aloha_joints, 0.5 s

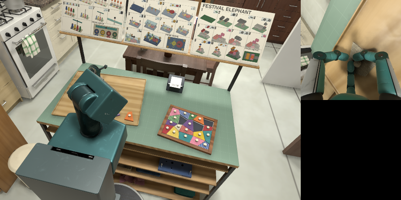R joints -31 60 45 -31 -38 -148, 752 334 21, 52 11 -84, -83 -17 -54, 13, tips 0 -15 137, 12 7 137, -13 7 137. Torso joints 472. Base. Camera -291 -212 965, 70 9 -71, 20 -98 8
[-0.541, 1.043, 0.786, -0.543, -0.655, -2.585, 0.08, 0.000, -0.015, 0.137, 0.012, 0.007, 0.137, -0.013, 0.007, 0.137, 0.472, 0.000, 0.000, 0.000]

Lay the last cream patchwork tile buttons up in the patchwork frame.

[-0.563, 1.131, 0.789, -0.308, -1.093, -2.756, 0.08, 0.000, -0.015, 0.137, 0.012, 0.007, 0.136, -0.012, 0.007, 0.136, 0.472, 0.000, 0.000, 0.000]
